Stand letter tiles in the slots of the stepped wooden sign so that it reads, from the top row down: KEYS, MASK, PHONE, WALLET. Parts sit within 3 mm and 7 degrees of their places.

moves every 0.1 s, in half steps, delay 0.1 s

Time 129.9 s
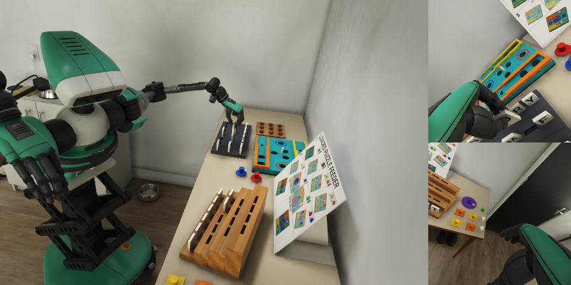C529 R416596371500600499586499449096t515488623i521606624m504606625r487607622l472604602e322590388 L533652567510599508402508520003t515463624i524446626m506444625r490458556l478458550e434629608

L485494390e547490486
L487492391500504500500
L487492391500504500500
L485492390499506502500
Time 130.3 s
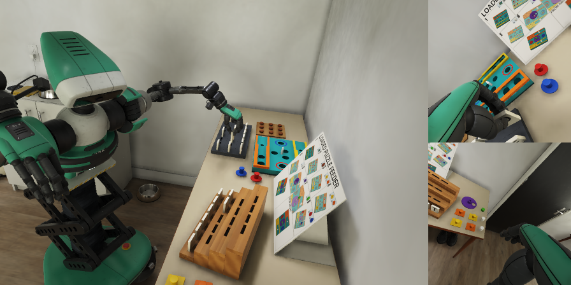C529 R416596370500600499586499449096t515488623i521606624m504606625r487607622l472604602e322590388 L530650544509599508403507523003t515463624i524446626m506444625r490458556l478458550e444626604

L484492391
L484494391500504500500
L485494390498506499500
L487492391498506499500
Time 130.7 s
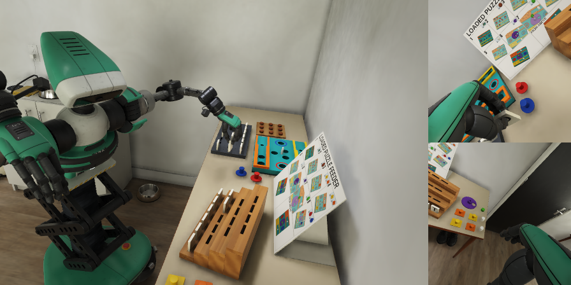C529 R416596370500600499586499449096t515488623i521606624m504606625r487607622l472604602e322590388 L527649520510599507404507526003t515463624i524446626m506444625r490458556l478458550e459622596

L486492392500504500500
L486494392500504500500e568476431
L485494390500506500500
L487492391
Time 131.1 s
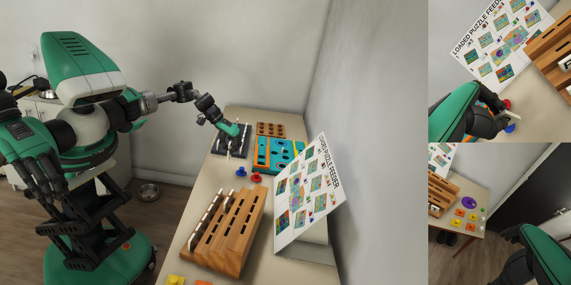C529 R416596370500600499586499449096t515488623i521606624m504606625r487607622l472604602e322590388 L524647497510599507405507529003t515463624i524446626m506444625r490458556l478458550e473618582

L484494391500504500500
L484494391498504499500e545480410
L486494392498504499500e538480406
L486492392498504499500e531480402
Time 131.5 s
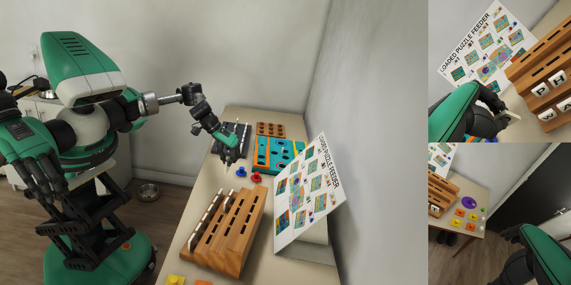C529 R416596370500600499586499449096t515488623i521606624m504606625r487607622l472604602e322590388 L521646474510599507405507532003t514463624i524446626m506444625r490458556l478458550e483614562

L484494391500504500500e524482403
L485494390
L487496391498502499500
L488496394
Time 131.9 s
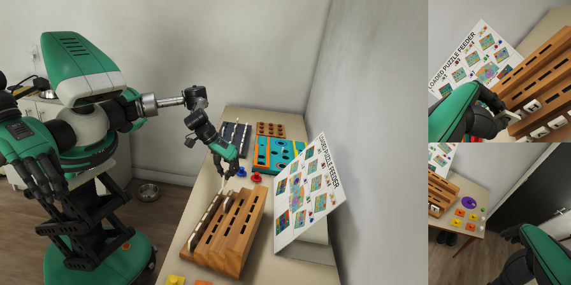C529 R416596370500600499586499449096t515488623i521606624m504606625r487607622l472604602e322590388 L518645450509599507406507534003t514463624i524446626m506444625r490458556l478458550e487611540

L487504402499502497500
L490530422499502497500e494504427
L493558448e497516454
L497566473e500526479
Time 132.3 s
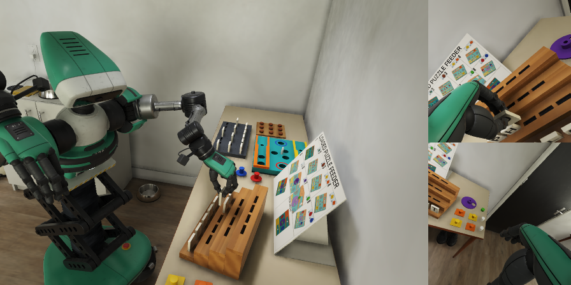C529 R416596370500600499586499449096t515488623i521606624m504606625r487607622l472604602e322590388 L516651433510599507406507535003t514463624i524446626m506444625r490458556l478458550e486612524

L500560493e503526495
L500534500
hold
hold
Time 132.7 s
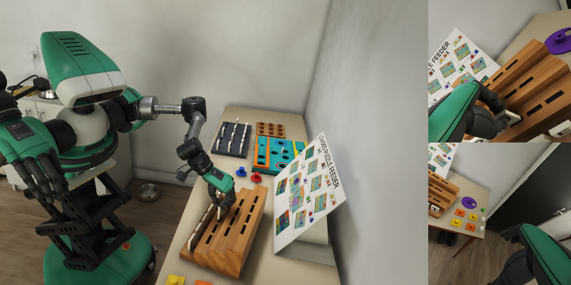C529 R416596370500600499586499449096t515488623i521606624m504606625r487607622l472604602e322590388 L516660432511599506406508535003t514463624i524446626m506444625r490458556l478458550e486615523

hold
L502504501499492502500
L502508501499486502500
L501508498500488500500
hold
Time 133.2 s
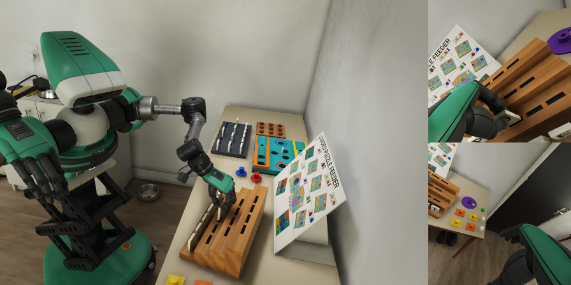C529 R416596370500600499586499449096t515488623i521606624m504606625r487607622l472604602e322590388 L516661432509599506405507529003t514463624i524446626m506444625r490458556l478458550e486616521

hold
hold
L499502502
L499508502502502501500
L499512502
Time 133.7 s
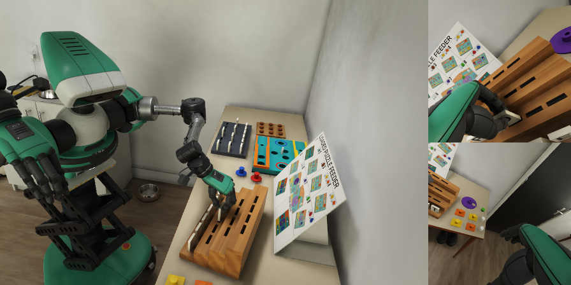C529 R416596370500600499586499449096t515488623i521606624m504606625r487607622l472604602e322590388 L516662432510599507404507528003t514463624i524446626m506444625r490458556l478458550e486616521

L500514500500500500500
L500514500
L500516500
L499510502
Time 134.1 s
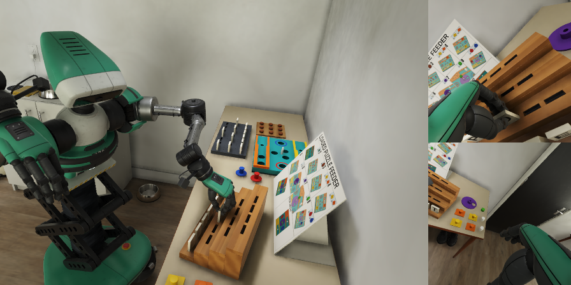C529 R416596370500600499586499449096t515488623i521606624m504606625r487607622l472604602e322590388 L516665432509599507404507528003t514463624i524446626m506444625r490458556l478458550e486618521

hold
hold
hold
Lt501492498i499505499m500503499
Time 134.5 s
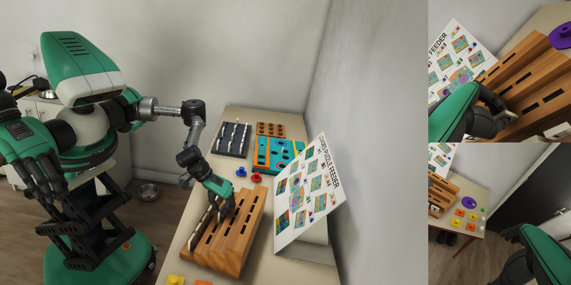C529 R416596370500600499586499449096t515488623i521606624m504606625r487607622l472604602e322590388 L516665432509599507404507528003t514463624i524446626m506444625r490458556l478458550e486618521

L499500502t500501500i500501500m500501500
Li500499500m500499500
Lt500501500i500497500m500498500
L500500500t500501500i500497500m500497500
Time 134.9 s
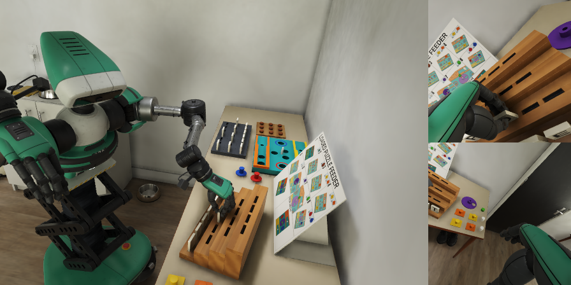C529 R416596370500600499586499449096t515488623i521606624m504606625r487607622l472604602e322590388 L516665432509599507404507528006t514466625i524445626m506443625r490458556l478458550e486618521

Lt500502500i500497500m500497500
Lt500503500i500497500m500497500
Lt500501499i500496499m500499500r500502503l500501501
Lr500502506l501502505
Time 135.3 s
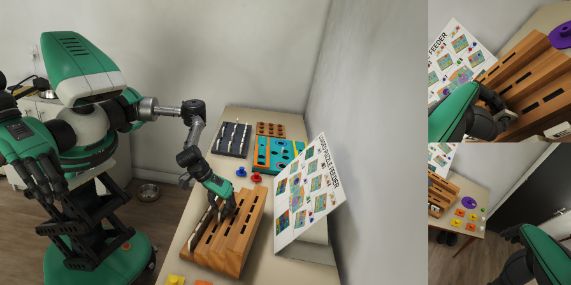C529 R416596370500600499586499449096t515488623i521606624m504606625r487607622l472604602e322590388 L516665432509599507404507528012t514468625i524441626m506440625r490458556l478458550e486618521

L498498499
Lr500501503
Lr500500502l500500502
Li500501500r500500502
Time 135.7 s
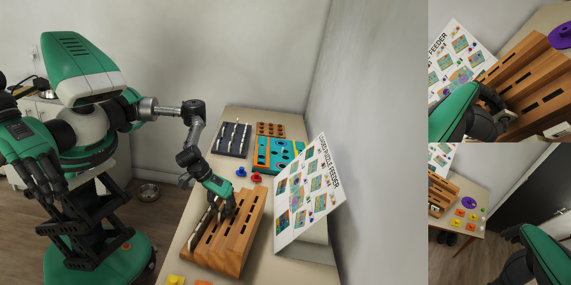C529 R416596370500600499586499449096t515488623i521606624m504606625r487607622l472604602e322590388 L516665432509599507404507528013t514467624i524439625m506440625r490460563l478460556e486618521

Lr500500502l500500502
L500488500r500500502
L500468500t501500501r500500502l500500502
L502452513t501504500i500496500m500496500r500500502
L505446531e502470529
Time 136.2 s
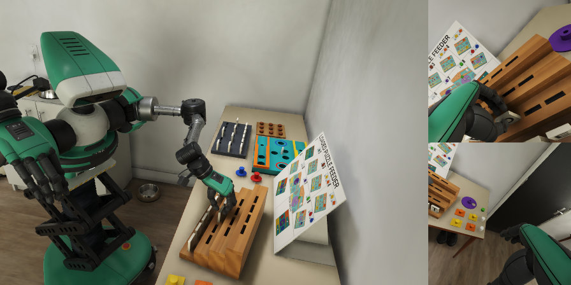C529 R416596370500600499586499449096t515488623i521606624m504606625r487607622l472604602e322590388 L516660432509599507404507528014t515468624i524439625m506439625r490460565l478460558e486616522

L513454558t500503500l501500501
L519472587
L522490605l501501501
L524494611
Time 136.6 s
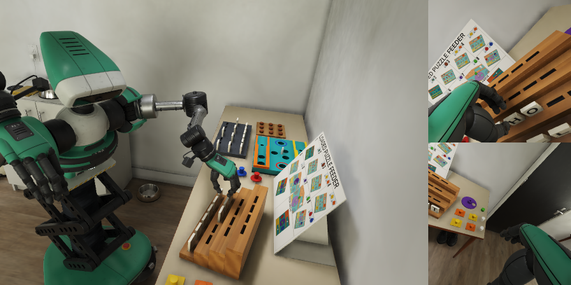C529 R416596370500600499586499449096t515488623i521606624m504606625r487607622l472604602e322590388 L519653449510599507404507528020t515471624i524436625m506436625r490460566l479461559e487614538

L522496610502498501500e490504601
L523496608e482504603
L523496608e475508599
L523496608501498503500e469510593
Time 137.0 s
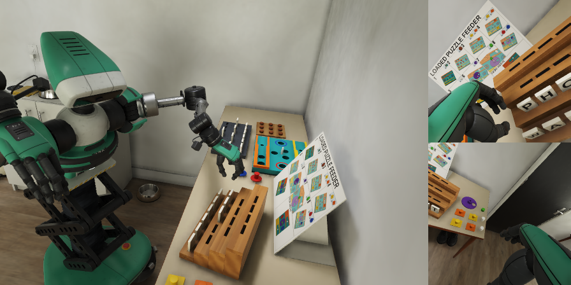C529 R416596370500600499586499449096t515488623i521606624m504606625r487607622l472604602e322590388 L524652472510599507404507527020t515471624i524436625m506436625r490460566l479461560e484615560

L522498610
L522498610500498500500
L523498608500498500500
L523498608500496500500
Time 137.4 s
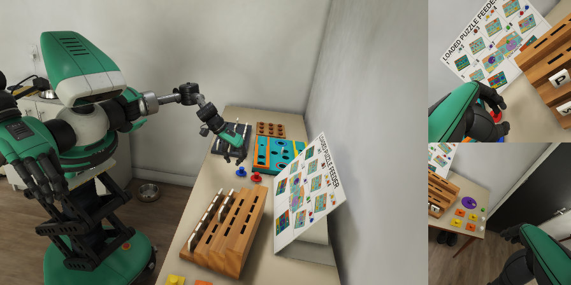C529 R416596370500600499586499449096t515488623i521606624m504606625r487607622l472604602e322590388 L529652496509599507404507526020t515471624i524436625m506436625r490460566l479461560e475619579

L525498609
L525500609502498501500
L523500608502498501500
L523500608500496500500
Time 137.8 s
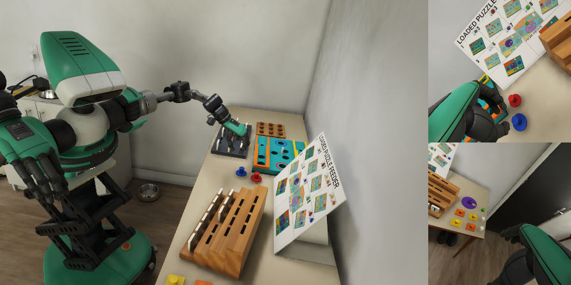C529 R416596370500600499586499449096t515488623i521606624m504606625r487607622l472604602e322590388 L534652519509599508403507524020t515471624i524436625m506436625r490460566l479461560e463622593

L523498608
L523500608500498500500
L525502609e452514530
L525502609501498498500e457516526
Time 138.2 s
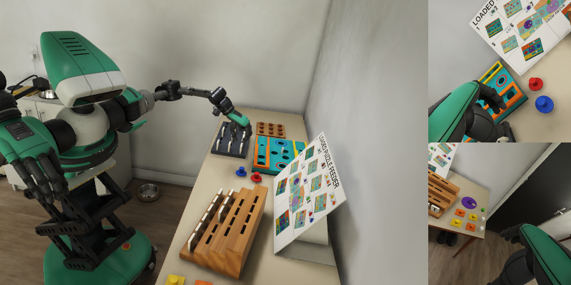C529 R416596370500600499586499449096t515488623i521606624m504606625r487607622l472604602e322590388 L539652542509599508403507523020t515471624i524436625m506436625r490460566l479461560e451624601

L523502608501496498500e462516522
L523500608
L522504610500498500500
L524504611502498501500
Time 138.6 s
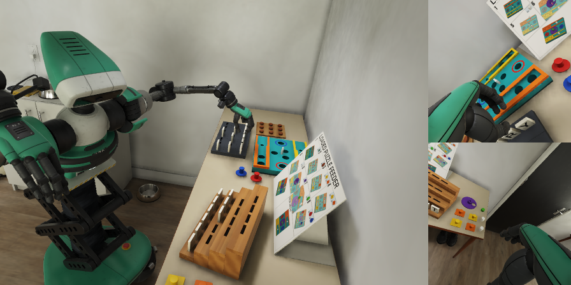C529 R416596371500600499586499449096t515488623i521606624m504606625r487607622l472604602e322590388 L544653565509599508402507521020t515471624i524436625m506436625r490460566l479461560e443627605

L525504609
L523504608500498500500
L522504610e499508502
L522504610501496498500
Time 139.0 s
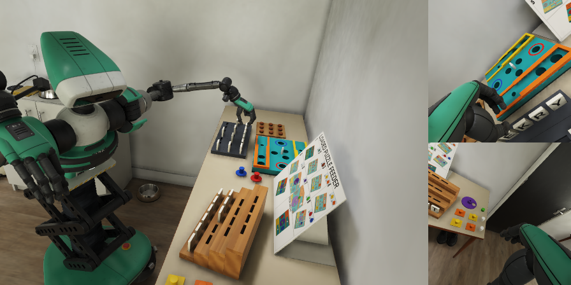C529 R416596370500600499586499449096t515488623i521606624m504606625r487607622l472604602e322590388 L549654589508599508402507520020t515471624i524436625m506436625r490460566l479461560e442627606

L523504608
L523504608
L522512601
L520528590
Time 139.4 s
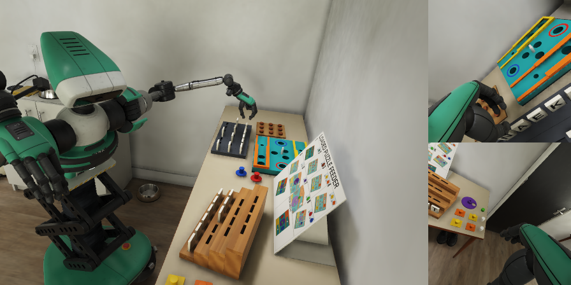C529 R416596370500600499586499449096t515488623i521606624m504606625r487607622l472604602e322590388 L554656611509599508402507519020t515471624i524436625m506436625r490460566l479461560e445626604

L514542564
L508550535
L503544511
L499522502
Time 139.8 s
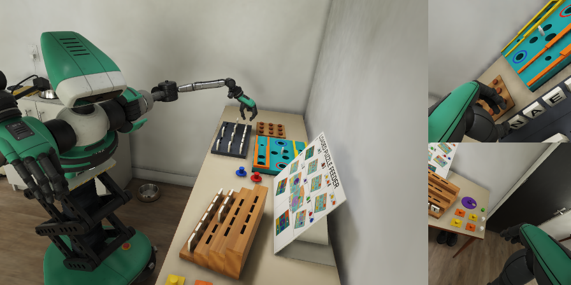C529 R416596371500600499586499449096t515488623i521606624m504606625r487607622l472604602e322590388 L556665620509599508402507519020t515471624i524436625m506436625r490460566l479461560e448626603

hold
hold
L499514497
L499528497t500497500i500503500m500502500
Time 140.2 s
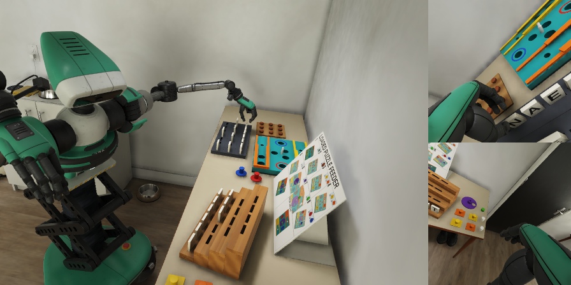C529 R416596370500600499586499449096t515488623i521606624m504606625r487607622l472604602e322590388 L556667620509599508402507519020t515471624i524436625m506436625r490460566l479461560e447626603

L498536499t500495500i500505500m500504500
L498534499t500495500i500505500m500504500
L500522500t500496500i500505500m500505500
L500510500t500496500i500505500m500505500
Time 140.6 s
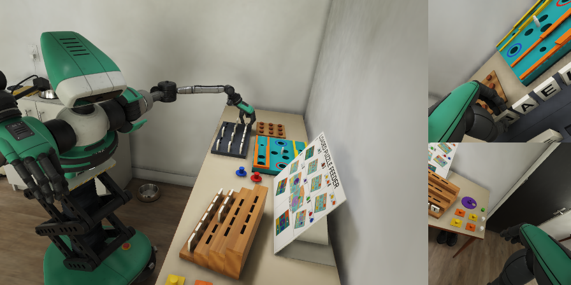C529 R416596371500600499586499449096t515488623i521606624m504606625r487607622l472604602e322590388 L555673620509599508402507519010t515466624i524441625m506440625r490460566l479461560e447627603

Lt500496500i500505500m500505500
Lt500496500i500506500m500505500
Lt500497499i499502499m500501499
L500502500t501491497i498503498m500502498r500499498l500500498
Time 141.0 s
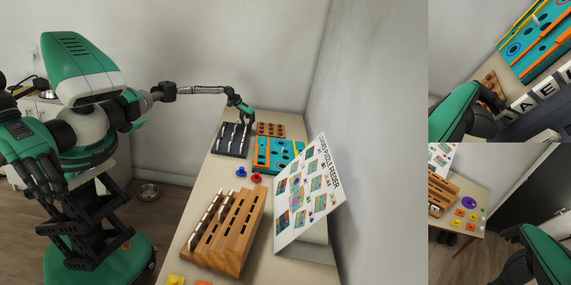C529 R416596370500600499586499449096t515488623i521606624m504606625r487607622l472604602e322590388 L555674620509599508402507519005t515465625i524445626m506444626r490460566l479461560e447627603

Lt501485495i498505497m500504497r500500497
Lt502485495i499507497m500506497r500500497l501500497
Lm500507497r500500497
Lr500500497l501499497
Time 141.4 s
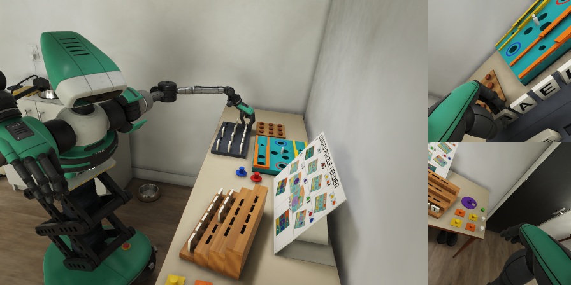C529 R416596370500600499586499449096t515488623i521606624m504606625r487607622l472604602e322590388 L555674620509599508402507519003t515463624i524445625m507444625r490460563l479461557e447627603

Li498507498m499507497r500500497
Lr500500497l500500498
Lr500499497l500500498
L500502500
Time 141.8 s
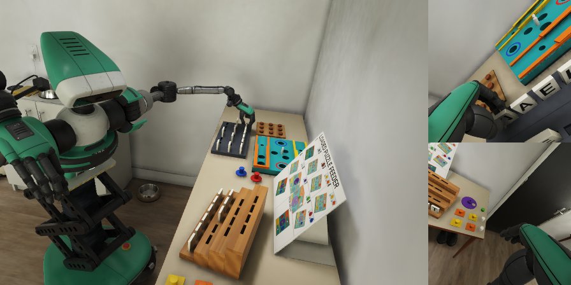C529 R416596370500600499586499449096t515488623i521606624m504606625r487607622l472604602e322590388 L556674620509599508402507519003t515463624i524445626m506444625r490460559l479460553e447627603

hold
Lr500499498l500499498
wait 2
L500480500r499499499l500499499
L500454500
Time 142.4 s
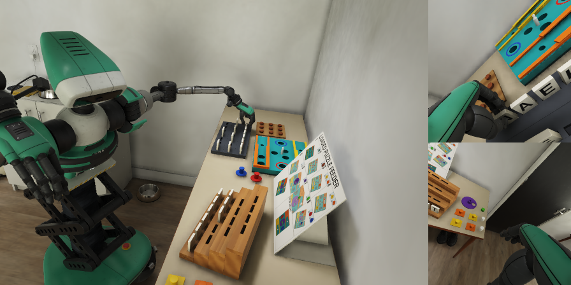C529 R416596370500600499586499449096t515488623i521606624m504606625r487607622l472604602e322590388 L555674620509599508402507519003t515463624i524445626m506444625r490458556l478459551e447627603

L500420496
L498402487e506496497
L492412465e499500502
L487438442e490504506
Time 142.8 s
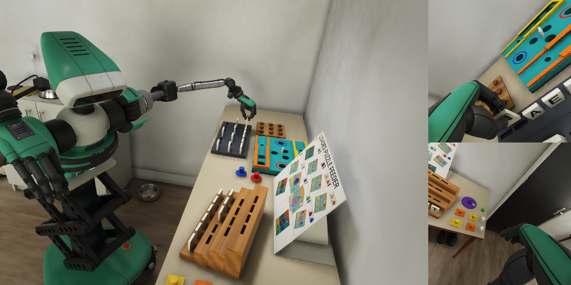C529 R416596370500600499586499449096t515488623i521606624m504606625r487607622l472604602e322590388 L555657618509599508402508519003t515463624i524445626m506444625r490458556l478458551e447626603

L482464416e481506510
L479484397
L475492391500502500500
L476494389
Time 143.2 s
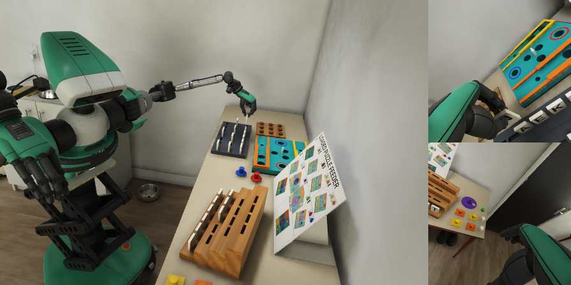C529 R416596371500600499586500449096t515488623i521606624m504606625r487607622l472604602e322590388 L551650599509599509402508519003t515463624i524445626m506444625r490458556l478458551e443627605

L476496389499502502500
L475496391499504502500
L475496391
L476494389497504501500e517498494
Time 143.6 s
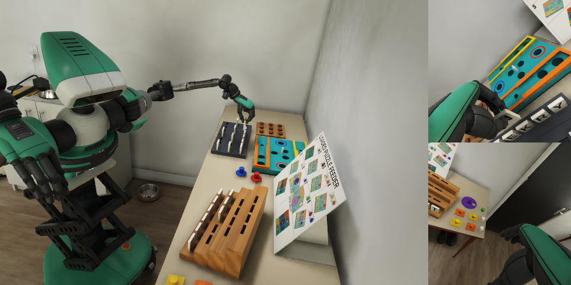C529 R416596370500600499586499449096t515488623i521606624m504606625r487607622l472604602e322590388 L546649576509599509402507520003t515463624i524445626m506444625r490458556l478458551e443626605

L476494389e527500490
L475494391499504502500
L475494391
L475494391500504500500
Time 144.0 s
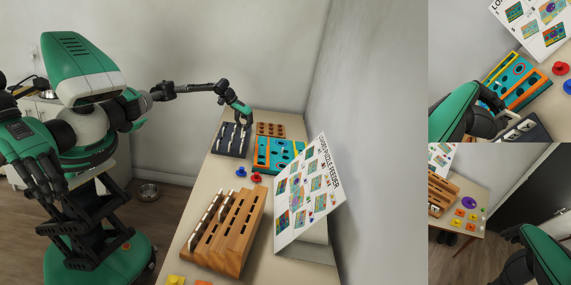C529 R416596371500600499586499449096t515488623i521606624m504606625r487607622l472604602e322590388 L541648553509599508403507523003t515463624i524445626m506444625r490458556l478458551e449625602

L475496391500504500500
L475496391499504502500
L475494391499504502500
L475496391499504502500
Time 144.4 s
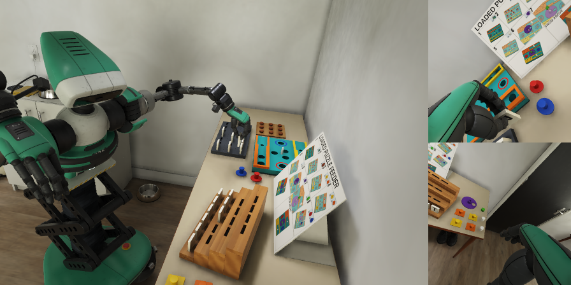C529 R416596370500600499586499449096t515488623i521606624m504606625r487607622l472604602e322590388 L536647529509599508403507525003t515463624i524445626m506444625r490458556l478458551e459622596

L475496391500504500500
L475496391500504500500e557482445
L475496391498504499500e555478437
L477494392498504499500e553480433
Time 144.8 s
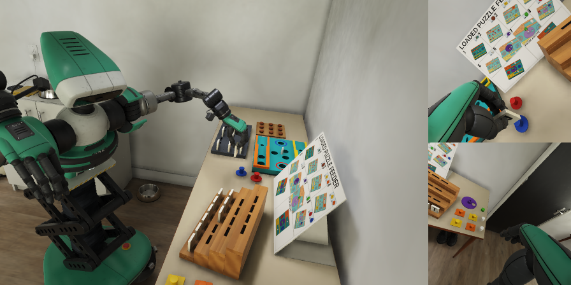C529 R416596370500600499586499449096t515488623i521606624m504606625r487607622l472604602e322590388 L531647506509599508404507528003t515463624i524445626m506444625r490458556l478458551e471618584

L477496392500504500500e551480423
L475496391e548480417
L475496391498504499500e541480413
L475498391e536484410
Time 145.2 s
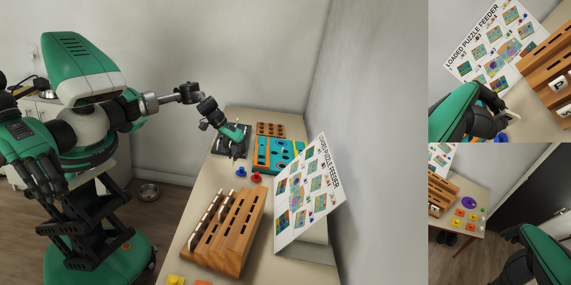C529 R416596370500600499586499449096t515488623i521606624m504606625r487607622l472604602e322590388 L526646482509599507405507530003t515463624i524445626m506444625r490458556l478458551e481614566

L477496392e530484404
L475498391500502500500m500506498r500499500e523486400
L475498391500504500500e516488396
L475496391e508488398
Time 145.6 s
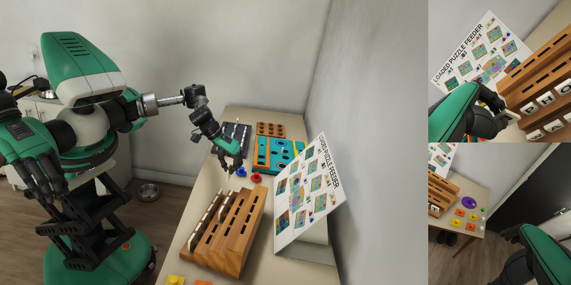C529 R416596370500600499586499449096t515488623i521606624m504606625r487607622l472604602e322590388 L521645459509599507405506532003t515463624i524445626m507444625r490457556l478458551e487611545

L476500394e501492399
L477498392499502497500e492490394
L476500394e485494394
L478504399e479498405
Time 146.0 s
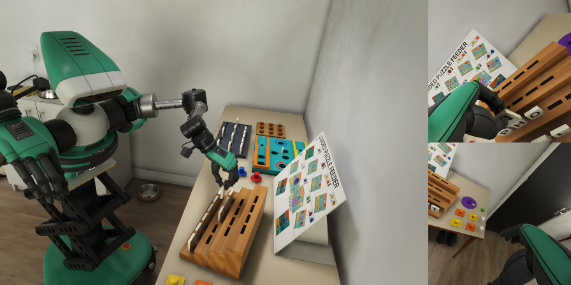C529 R416596370500600499586499449096t515488623i521606624m504606625r487607622l472604602e322590388 L516645436509599508406506533003t515463624i524445626m507444625r490457556l478458551e485609522

L482530420
L488558445498502499500
L494568474
L500560493
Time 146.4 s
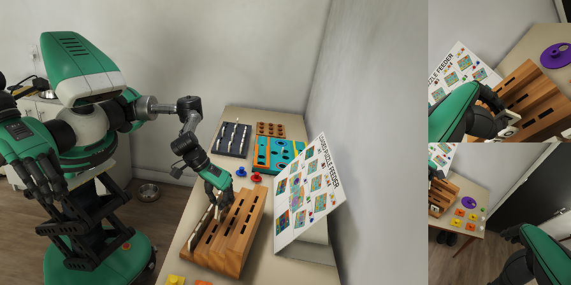C529 R416596370500600499586499449096t515488623i521606624m504606625r487607622l472604602e322590388 L512654420510599508406507534003t515463624i524445626m507444625r490457556l478458551e482614510

L500534500
hold
L499500502
hold
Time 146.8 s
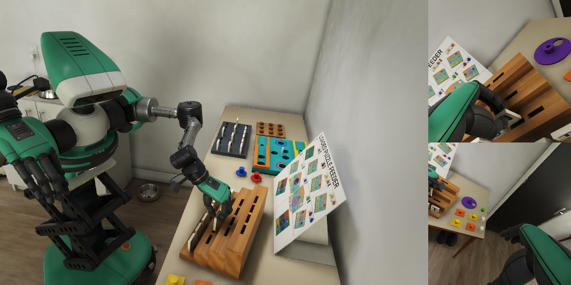C529 R416596370500600499586499449096t515488623i521606624m504606625r487607622l472604602e322590388 L512660420510599507406507534003t515463624i524445626m507444625r490457556l478458551e483616511

hold
L497504501499500497500
L494508503
L494506503501500498500
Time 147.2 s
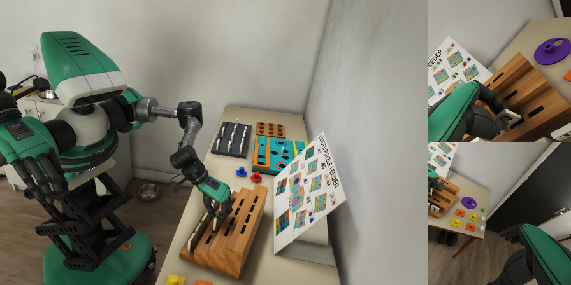C529 R416596370500600499586499449096t515488623i521606624m504606625r487607622l472604602e322590388 L512661420511599507406508534003t515463624i524445626m507444625r490457556l478458551e483616511

hold
hold
hold
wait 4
L500502500
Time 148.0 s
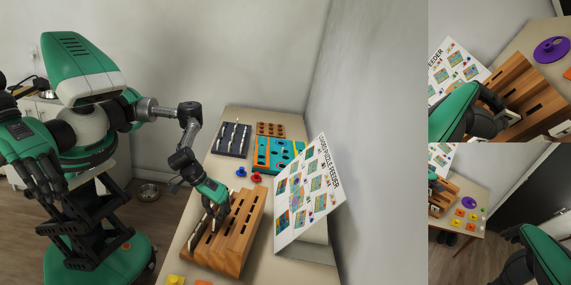C529 R416596370500600499586499449096t515488623i521606624m504606625r487607622l472604602e322590388 L511661420511599507406508534003t515463624i524445626m507444625r490457556l478458551e483616511

L500506500
L499512502
L499514502
L500514500e500500500
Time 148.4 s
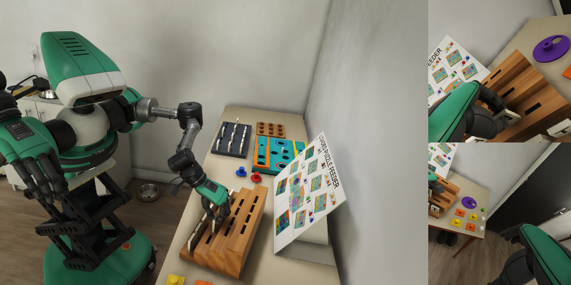C529 R416596370500600499586499449096t515488623i521606624m504606625r487607622l472604602e322590388 L511663420511599507406508534003t515463624i524445626m507444625r490457556l478458551e483617511

L500514500t503486495m499507496
L498508499
hold
L500500500
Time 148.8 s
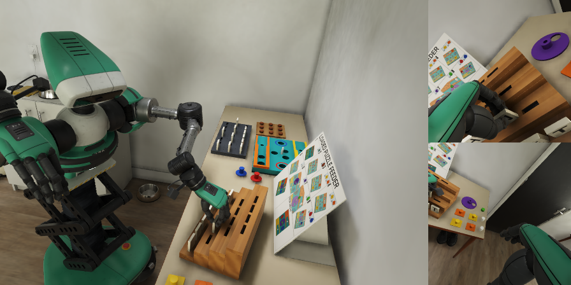C529 R416596370500600499586499449096t515488623i521606624m504606625r487607622l472604602e322590388 L511665420511599507406508534003t516463624i524445626m506445625r490457556l478458551e483617511

hold
hold
hold
L499500502t501493498i499503499m500503499
L497498501t500501500i500501500m500501500
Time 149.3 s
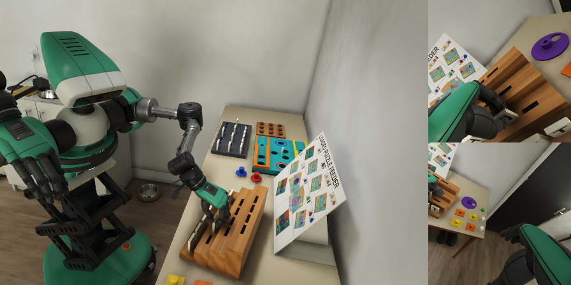C529 R416596370500600499586499449096t515488623i521606624m504606625r487607622l472604602e322590388 L511665420511599507406508534003t516463624i524445626m506445625r490457556l478458551e483618511

L497498501i500499500m500499500
Lt500501500i500498500m500498500
Lt500501500i500497500m500497500
Lt500502500i500497500m500497500
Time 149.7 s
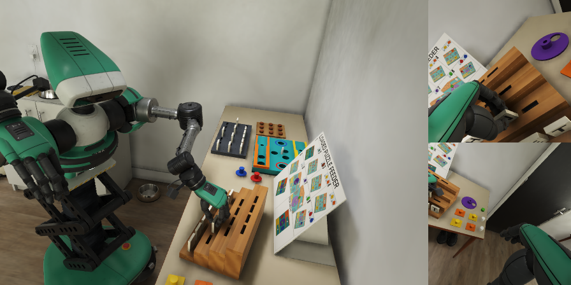C529 R416596370500600499586499449096t515488623i521606624m504606625r487607622l472604602e322590388 L511665420511599507406508534008t515465625i524443626m507443625r490457556l478458551e483617511

Li500497500r500500501l500500501
L500490500r500503503l500501503
L500472500m500499500r500502506l501503504
L501454510t500503500i500496500m500496500r500500504l500501504
